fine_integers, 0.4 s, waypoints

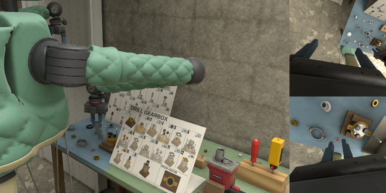R 488 48 129, 0 0 -100, 40 -92 0, 25. L 625 477 479, 0 0 -100, -3 -100 0, 110. Base. Camera -545 -955 762, 78 53 -32, 57 -82 1
48769,4829,12923,30706,6448,-2,2451,62531,47665,47925,31392,-468,-27,11000,0,0,0

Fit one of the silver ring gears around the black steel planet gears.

46233,14155,10551,30176,8825,-15,2451,62507,47728,47916,31387,-468,-23,11000,1,0,-1
